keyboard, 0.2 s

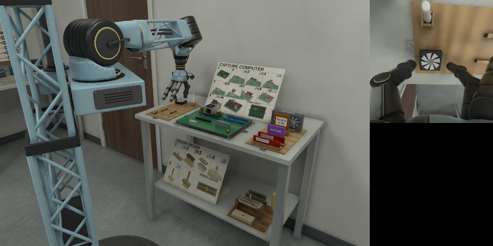R -38 521 1722, -2 100 -2, -62 -3 -78, 72, tips 0 -48 176, 30 125 157, 0 47 178, -30 124 157. Base. Camera 570, -1 38 93, 100 2 0

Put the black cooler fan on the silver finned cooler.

> d1 f17
